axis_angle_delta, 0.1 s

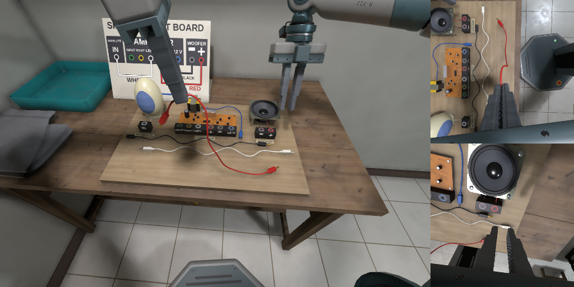R 560 -237 946, -38 2 -93, -5 -100 0, 18. L 422 47 1090, 1 -18 -98, -100 -4 0, 2. Camera 133 -3 1289, 65 -3 -76, -5 -100 0

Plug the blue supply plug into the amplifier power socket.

right position: 0.0 0.3 -0.1; rotation: 0.00 0.12 -0.99 0.5
left position: 0.1 0.7 -0.3; rotation: 0.99 0.07 -0.15 0.8; gripper: 0.0
